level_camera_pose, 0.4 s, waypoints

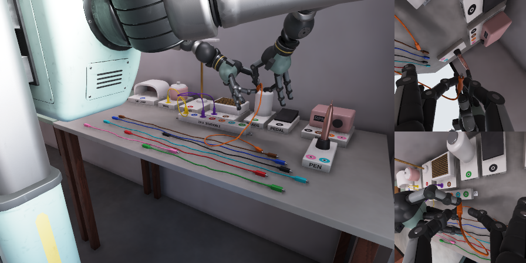R 219 186 857, -22 81 55, 73 51 -46, 30, tips 0 -25 145, 23 103 129, 0 23 147, -23 100 132. L 203 205 883, 75 47 -47, 67 -57 49, 7, tips 0 14 145, 23 -89 140, 0 -10 146, -23 -80 144. Base. Camera 1180, 0 39 92, 100 1 0
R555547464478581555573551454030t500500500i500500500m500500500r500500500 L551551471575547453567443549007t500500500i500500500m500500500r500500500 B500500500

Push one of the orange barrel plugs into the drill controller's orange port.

R554549466478581555573551454015t500508500i500499500m500492500r500503497 L551551471575547453567443549000t500492497m500512495
